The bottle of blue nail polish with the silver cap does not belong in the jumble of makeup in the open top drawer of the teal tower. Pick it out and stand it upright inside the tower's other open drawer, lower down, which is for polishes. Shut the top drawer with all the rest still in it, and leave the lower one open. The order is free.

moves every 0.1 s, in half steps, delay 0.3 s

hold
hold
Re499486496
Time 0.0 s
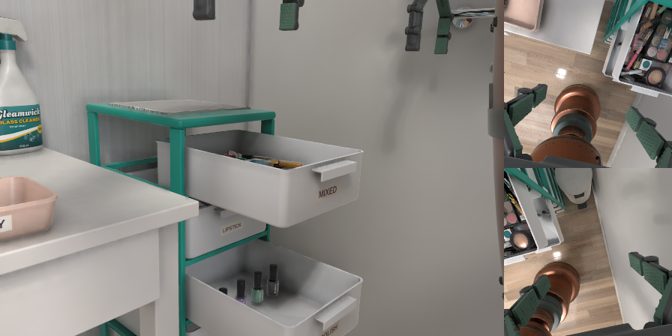C513 R590492483500600500568500573138e669441443 L498489390500600500568500573138e453436317

hold
R500498498e501482494
Re501482494 L500498498
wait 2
Re501490496
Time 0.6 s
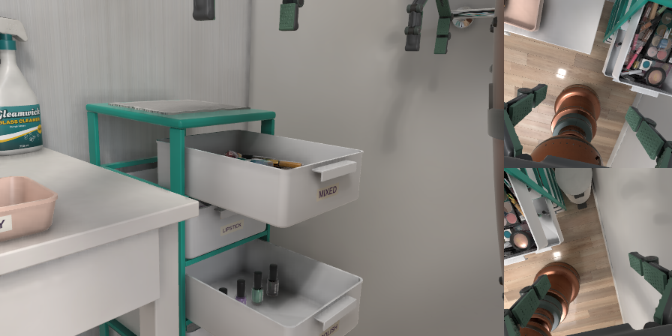C513 R590492483500600500568500573138e669438442 L498489390500600500568500573138e453436317

hold
hold
Re499490496
hold
hold
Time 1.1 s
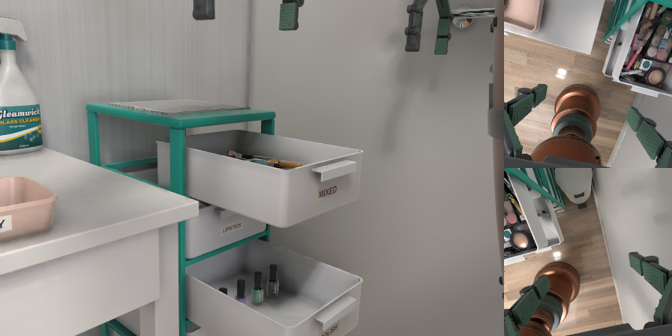C513 R590492483500600500568500573138e669436442 L498489390500600500568500573138e453436317

Re499490496
hold
R500498500
hold
Re499492496
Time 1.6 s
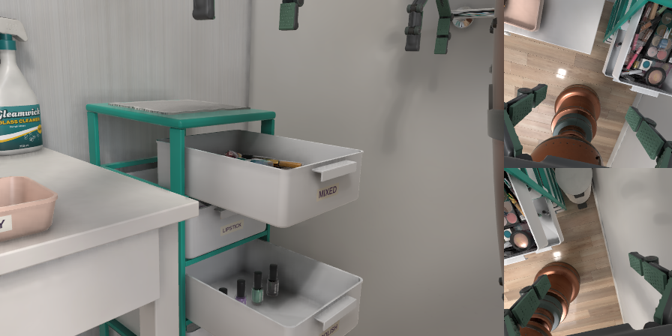C513 R590492483500600500568500573138e669434441 L498489390500600500568500573138e453436317

hold
hold
Re499490496
hold
hold
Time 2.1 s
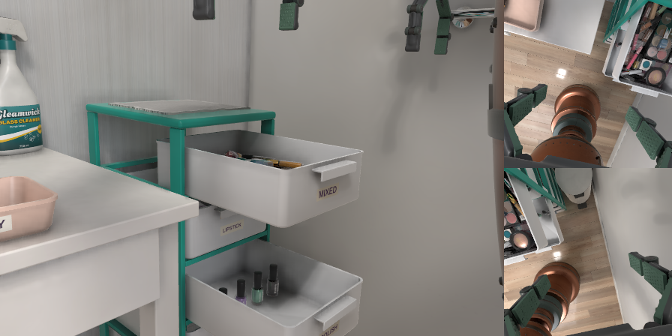C513 R590492483500600500568500573138e669433441 L498489390500600500568500573138e453436317

hold
hold
R489502498500500500460
R476506495500500498460
R453512491498500498460
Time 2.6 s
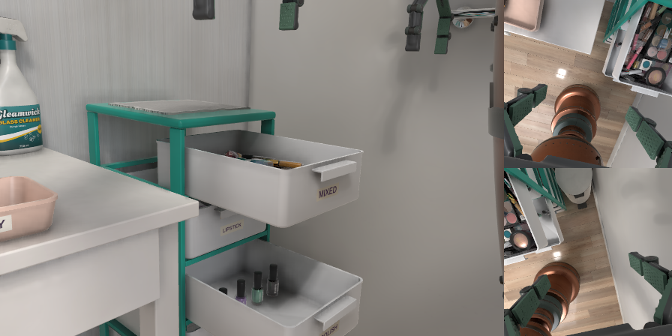C513 R590492483500600500568500573138e669431440 L498489390500600500568500573138e453436317

R434520487497498496460e442476524
R413526485497498496460e421472531
R401528484497498495460
R394532481495498495460
R392534480495498495460
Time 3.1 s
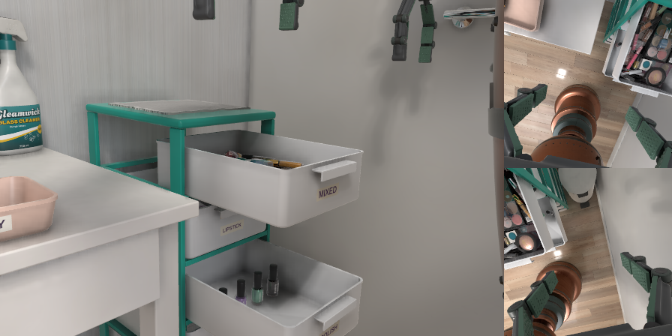C513 R578496481502600498567500574109e658428445 L498489390500600500568500573138e453436317

R392534480497498496460
R392534480497498496500
R392534482495498497500
R392532482495498497500e382502510
R390532482495498497500
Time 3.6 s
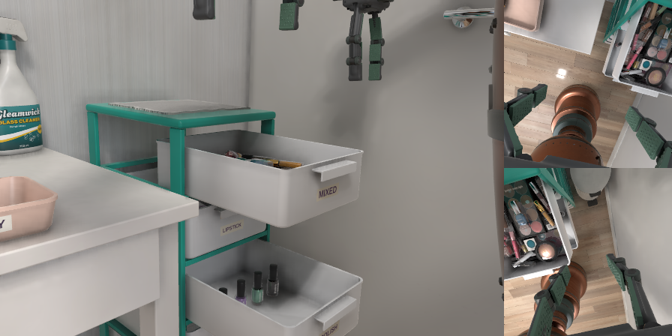C513 R552504477507600494566499575063e632425453 L498489390500600500568500573138e453436317

R390534480497498496500
R390536480497498495500
R390534480497498495500
R392534482497500496500e377532478
R398536480495500497500
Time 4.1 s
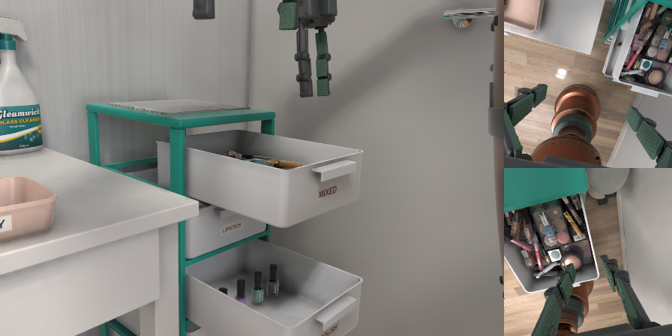C513 R526512473512599490565500576050e602428454 L498489390500600500568500573138e453436317

R414546481
R433554483498498498500
R462564485
R483564487
R498554492
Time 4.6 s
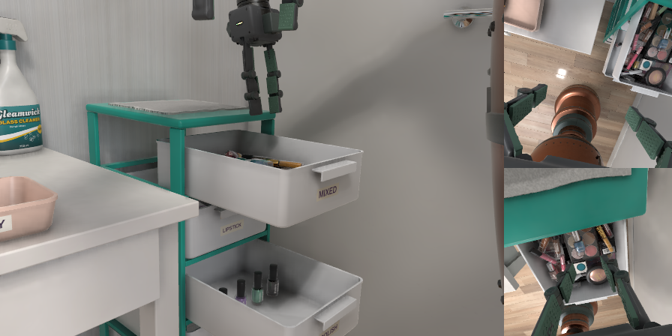C513 R504523468516598486565500576050e576438449 L498489390500600500568500573138e453436317

R503538495e496508501 L502500500
R504518497e498502500
hold
R500500498500500500500
R502500500
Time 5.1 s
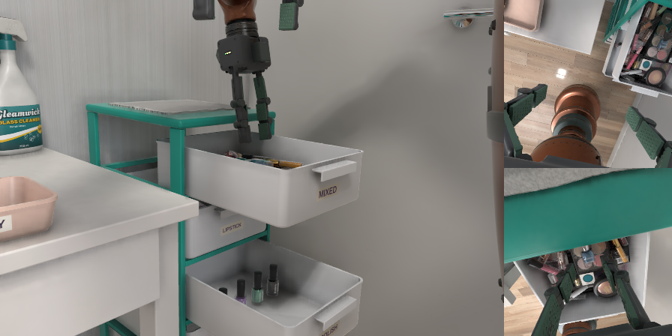C513 R502534467516598487564500577050e573444448 L498489390500600500568500573138e453436317

hold
R502500500
R502506498
R504518497
R507534494
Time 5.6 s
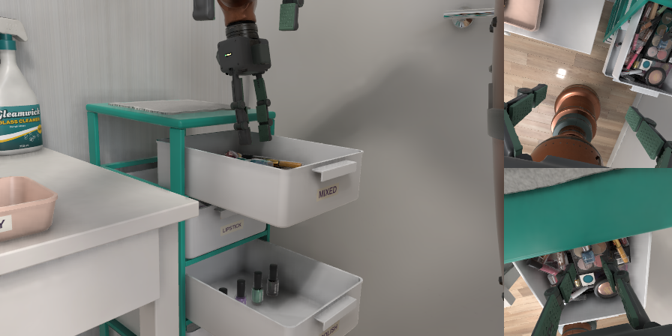C513 R502534466516598487564500577050e573444448 L498489390500600500568500573138e453436317

R509546494
R509552494
R509548494
R507534494
R504518497500500500460
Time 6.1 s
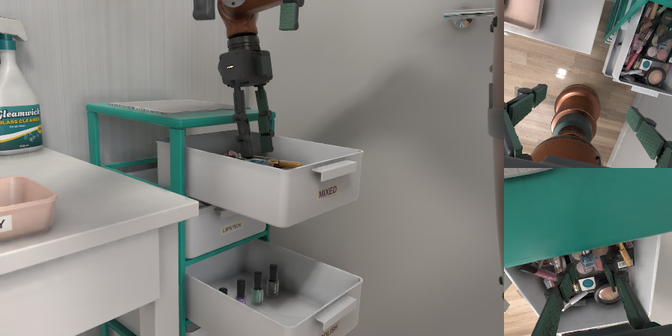C513 R503542466516598487564500577050e574448449 L498489390500600500568500573138e453436317

R502508498500500500460
R500504498500500500460
R500502498500500500460
R500500500500500500465
hold
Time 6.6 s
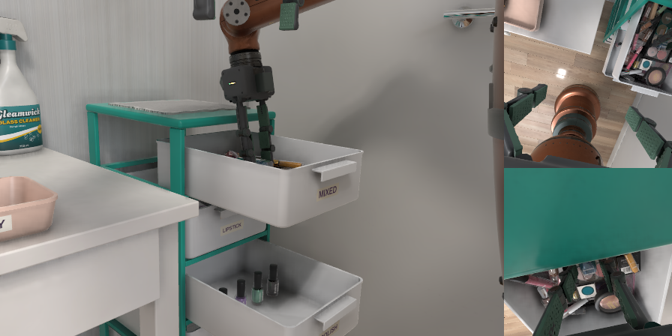C513 R504547465516598486564500577034e574451450 L498489390500600500568500573138e453436317

hold
hold
R502496500
R504482497e504482499
R505466495e510472500
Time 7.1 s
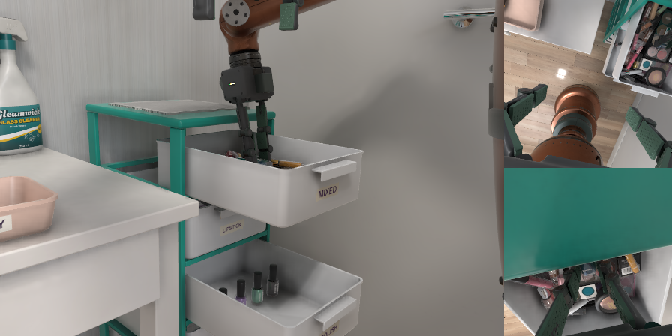C513 R504547465516598486564500577030e574451450 L498489390500600500568500573138e453436317

R509454492e519466502
R512452489e521468504
R511468492e513476501
Re504488499
hold
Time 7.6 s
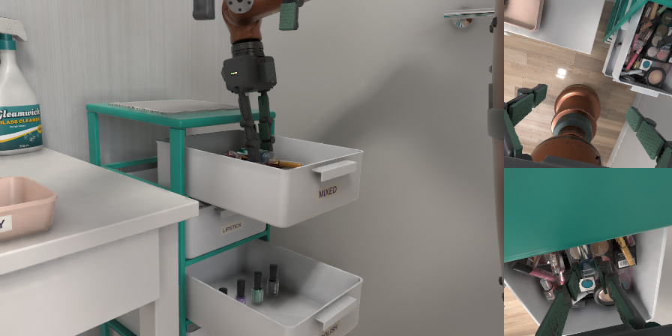C513 R506540464516598487564500577030e576445450 L498489390500600500568500573138e453436317

hold
hold
hold
hold
R500494500503500504500
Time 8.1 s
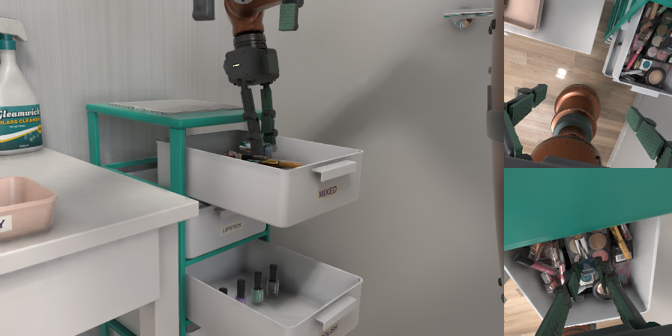C513 R506539463516598486564500577030e577444450 L498489390500600500568500573138e453436317

R500488500507502507500
R500476500513502512500
R500466500518504517500
R500458502525506521500
R502452502528506525500
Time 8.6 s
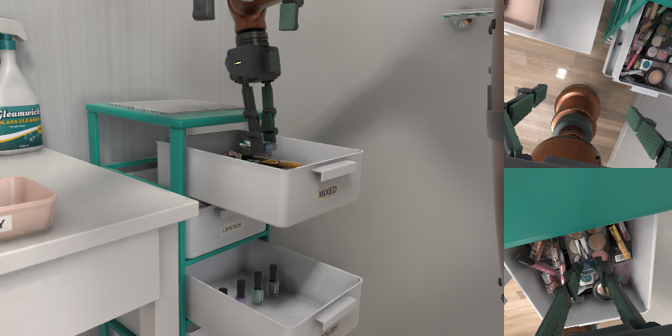C513 R506537463513599491565499576030e580441451 L498489390500600500568500573138e453436317

R502450500528506527500
R502450502528506527500
R499452504530506526500e553456497
R498456509530506526500
R494462511530506526500
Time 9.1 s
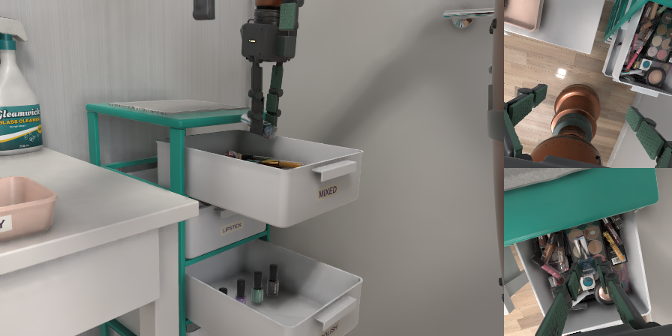C513 R506526464493599513569496572030e595429453 L498489390500600500568500573138e453436317

R493470518530506526500
R491478524530506526500
R487480527530506528500
R488480529530506528500
R488480529530506528500e515526511
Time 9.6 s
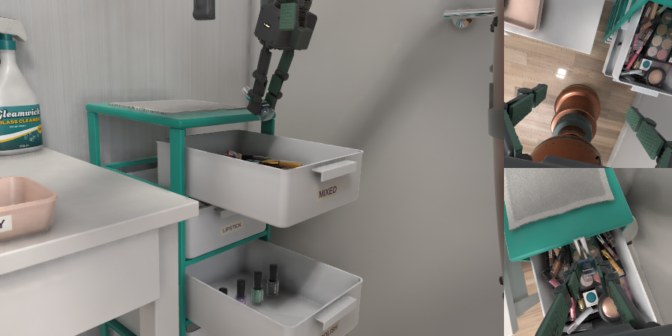C513 R505518467474589538574493567030e604424453 L498489390500600500568500573138e453436317

R488482529532506528500e506528511
R487486527532506528500e500536512
R485490528532506528500e495540513
R485498528530506528500e491546514
R486504530530506528500
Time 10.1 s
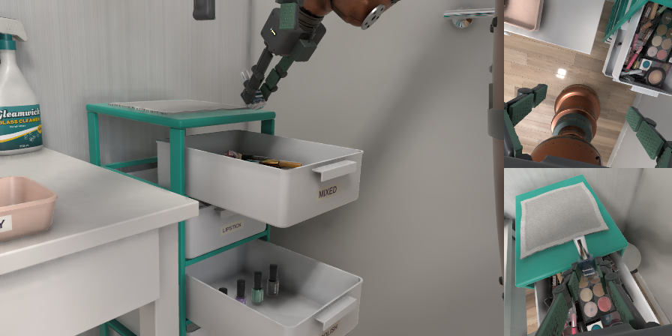C513 R502514474459569560579494561030e607431456 L498489390500600500568500573138e453436317

R488512529532506528500
R487510527532506528500
R489512525530504526500
R490514520525504523500e468556503
R491520518522504518500e469546500
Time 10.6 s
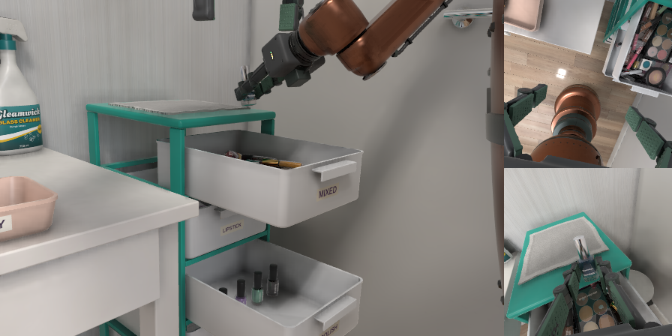C513 R499515481450541576583497556030e603444459 L498489390500600500568500573138e453436317

R494518511515502511500
R497518505507502507500
R498512502503500504500
R500510500
hold
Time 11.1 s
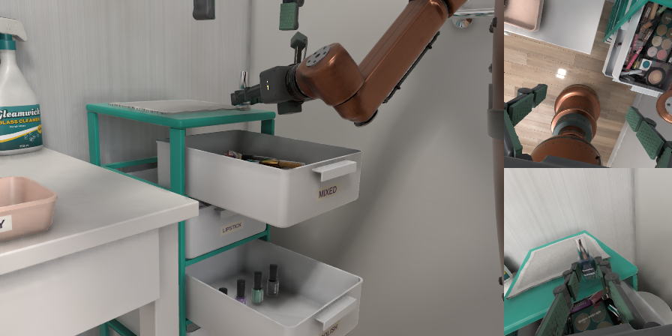C513 R497519485448522583585500553030e598454459 L498489390500600500568500573138e453436317

hold
hold
R500506500500500498518
hold
hold
hold
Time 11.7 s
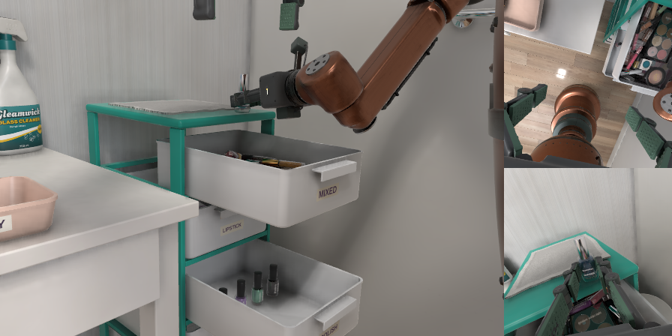C513 R497520485448520583585500553030e597455459 L498489390500600500568500573138e453436317

hold
hold
R502498498498500500500
R503496495495500497500
R508492488490498492500
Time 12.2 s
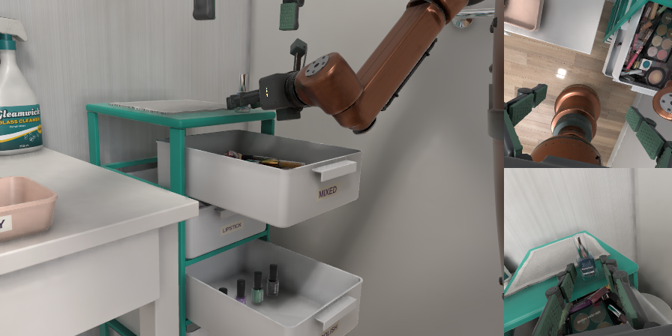C513 R497521485448521583585500553048e597455459 L498489390500600500568500573138e453436317

R511488483483498485500
R516486476478496480500e528444498
R519482472473496477500
R522484469470494474500
R524486468468496474500
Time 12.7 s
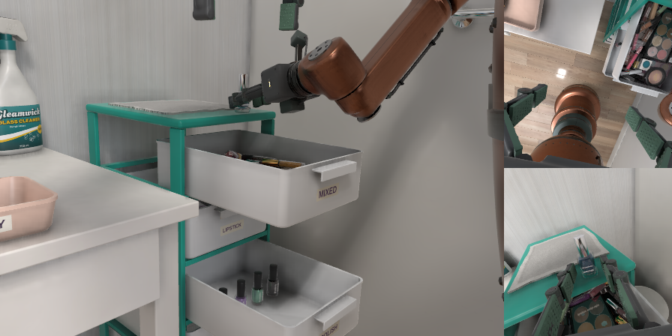C513 R498519482449533579584498555048e601449459 L498489390500600500568500573138e453436317

R526490468468496474500
R526494468468496474500e524444487
R528498468468494472500e521444485
R530498467468494472500e519446484
R532500467468494472500e517450484
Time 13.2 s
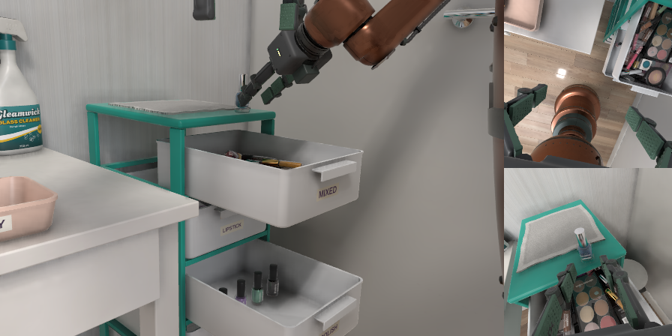C513 R504516475456562565581496559048e609436457 L498489390500600500568500573138e453436317

R532500467468496472500
R533502464468496474500
R536504456468496474500
R542508444468496472500
R545510433468494472500
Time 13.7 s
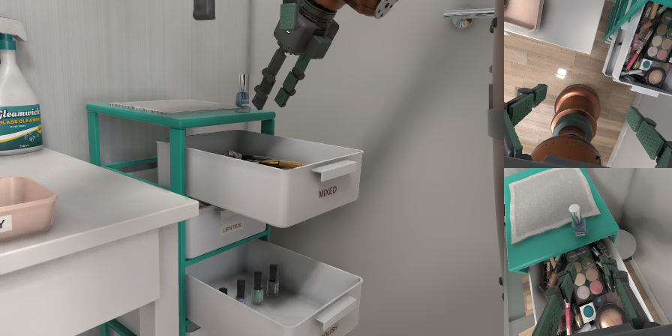C513 R511516467469584544577495564048e612425454 L498489390500600500568500573138e453436317

R550514424468494472500e492478489
R553516420468494472500
R556518417468496472500
R556520417468496472500
R561524420470496472500
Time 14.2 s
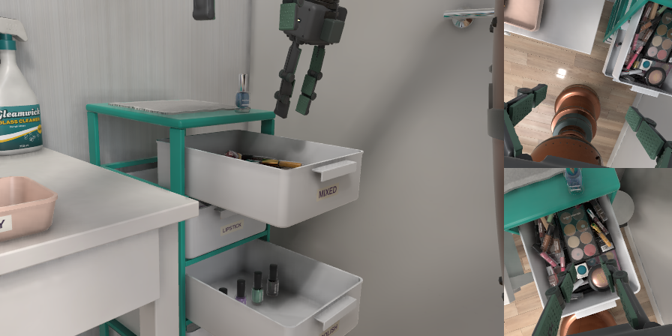C513 R522519452487597519572496569048e612419451 L498489390500600500568500573138e453436317

R565526421470496474500e490504500
R567536429472496475500
R561550438478496480500
R548564455483498485500
R533572471488498490500
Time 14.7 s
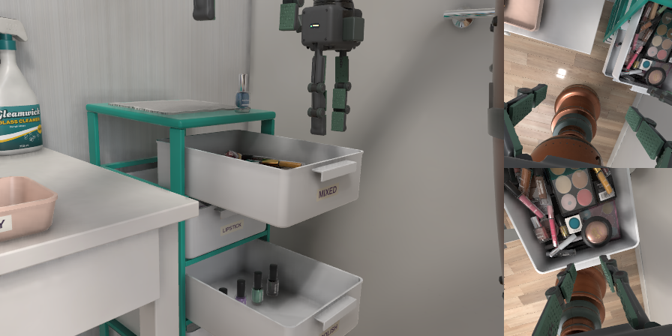C513 R536525433507600494569499572048e611420452 L498489390500600500568500573138e453436317

R518566486
R507552494e481520506
R502530498500500500500
hold
R500502500
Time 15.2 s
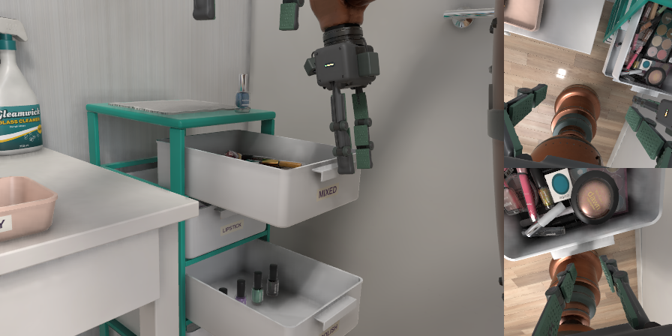C513 R543540426515598486568500573048e607428454 L498489390500600500568500573138e453436317

hold
R500500500
hold
R498500500
R495500503
R488498511
R478498521502500502500
R464500534505500505500
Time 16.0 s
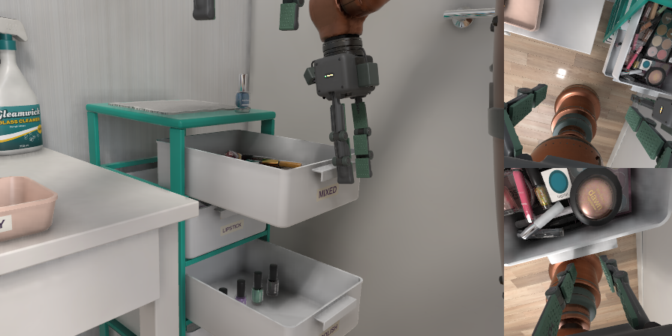C513 R543541426515598486568500573048e606428454 L498489390500600500568500573138e453436317

R449500547508500509500
R433500561513500514500
R423500571516500519500e477504497
R419500574519500521500e481498496
R419498574521500522500
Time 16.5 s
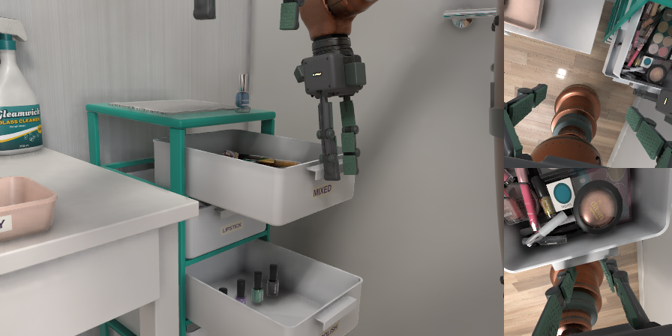C513 R535541433512599489568500573048e602430455 L498489390500600500568500573138e453436317

R417498574521500522500
R418496576521500524500
R418496576521500522500e479510498
R423494571519500521500
R431494561516500517500
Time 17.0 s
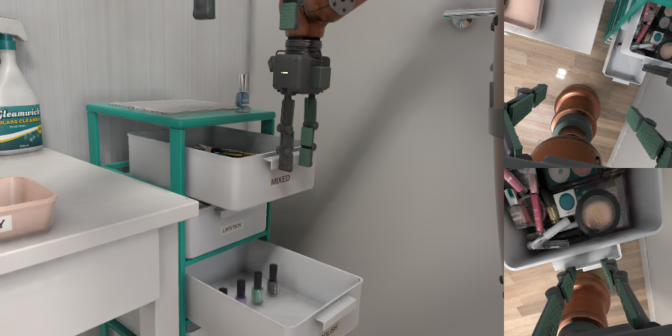C513 R517542450496600504568500573048e597432454 L498489390500600500568500573138e453436317

R443494551511500514500
R457494540508500509500
R469494527
R479496517
R486498511
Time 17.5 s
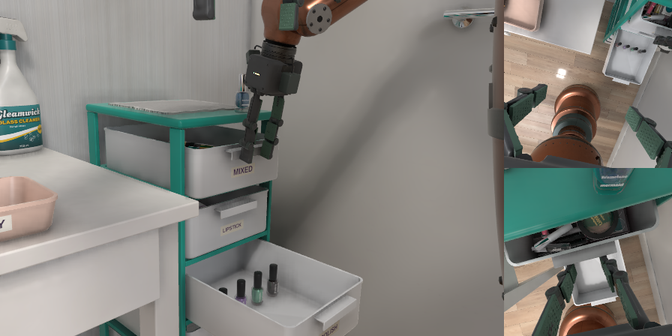C513 R501542465483597516568500573048e592435454 L498489390500600500568500573138e453436317

hold
R491498508
hold
hold
R496494503503500504497e504490499
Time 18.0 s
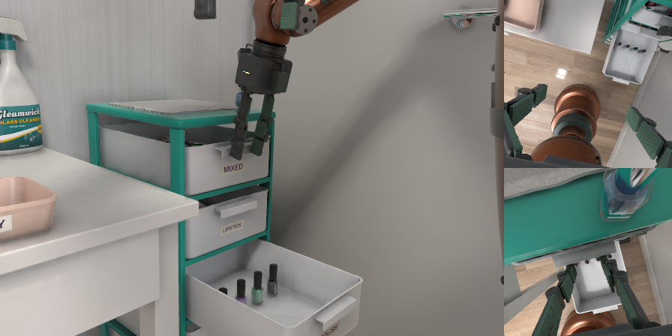C513 R498541468483597517568500573048e590436453 L498489390500600500568500573138e453436317

R504484499
R512464498
R520442498
R525422503
R523408512e543452493
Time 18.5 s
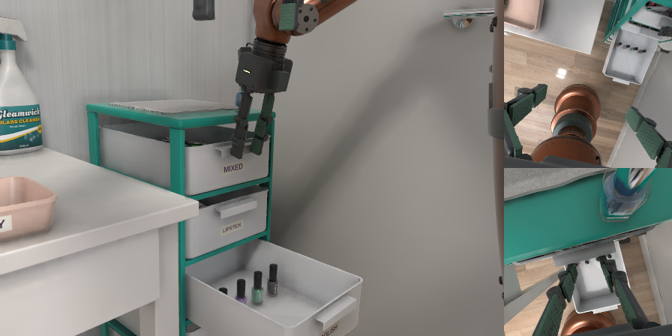C513 R499539468482597517568500573045e591434453 L498489390500600500568500573138e453436317

R514400528e533456491 L500500500
R508402539e525464491
R502416549e512474491
R498436547e503488495
R496458540e497494496
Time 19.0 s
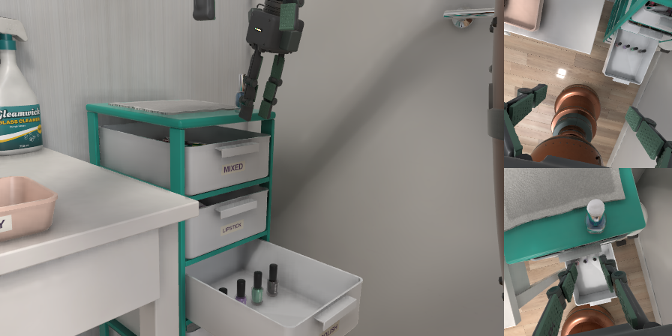C513 R503518472481596518568500573045e600424452 L498489390500600500568500573138e453436317

R497472527
R499486515
hold
R500498500
hold
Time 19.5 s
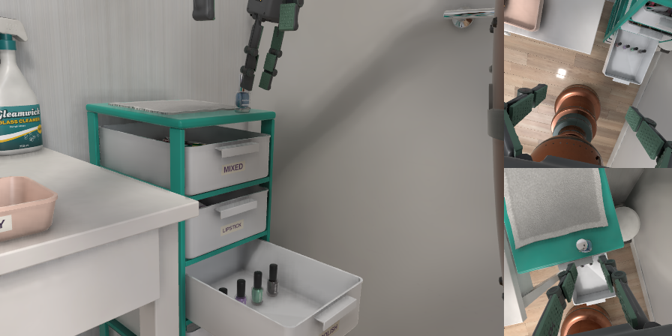C513 R502507481481597517568500573045e600423451 L498489390500600500568500573138e453436317

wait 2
R493500506
R486500511
R474500522
R469500527
R473500526
